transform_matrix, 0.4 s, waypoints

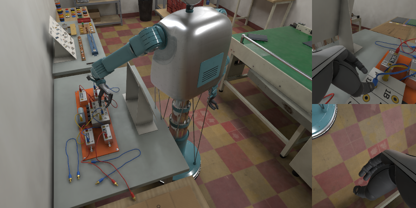R -22 -416 603, -68 -22 -70, 73 -11 -67, 25, tips 15 27 124, 21 67 125, 4 67 126. L 267 432 900, -37 59 -72, 82 57 4, 14, tips 15 -26 124, 16 -67 125, 7 -43 72. Base. Camera -698 800 1795, 57 -48 -67, -63 -78 2
right matrix: -0.072 0.731 -0.679 -0.022 0.969 -0.110 -0.221 -0.416 -0.236 -0.673 -0.700 0.603; gripper: 0.025; thumb: 0.015 0.027 0.124; index: 0.021 0.067 0.125; middle: 0.004 0.067 0.126
left matrix: -0.430 0.822 -0.374 0.267 0.578 0.569 0.585 0.432 0.693 0.035 -0.720 0.900; gripper: 0.014; thumb: 0.015 -0.026 0.124; index: 0.016 -0.067 0.125; middle: 0.007 -0.043 0.072
base: 0.000 0.000 0.000

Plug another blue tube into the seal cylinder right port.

right matrix: -0.072 0.731 -0.678 -0.022 0.969 -0.110 -0.221 -0.415 -0.236 -0.673 -0.701 0.603; middle: 0.004 0.067 0.125
left matrix: -0.184 0.978 -0.095 0.244 0.839 0.207 0.504 0.477 0.513 0.013 -0.858 0.981; index: 0.015 -0.068 0.125; middle: 0.007 -0.043 0.074
